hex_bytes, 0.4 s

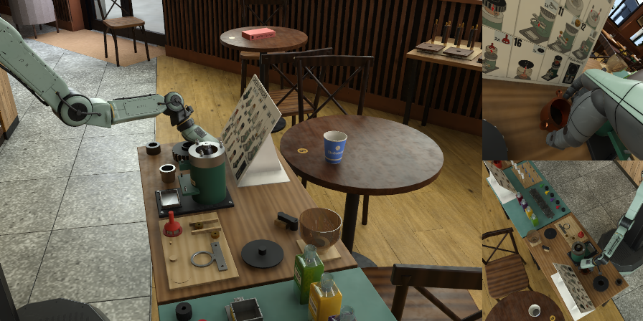R -128 843 1473, 0 100 0, 90 0 -43, 55, tips 19 5 148, 19 107 150, 8 53 89, -13 49 79. Base. Camera 1680, 0 49 87, 100 1 0

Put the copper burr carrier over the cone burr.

8027FE8078008008009B17FE85E8017FE7C5801800800800800800800800800800
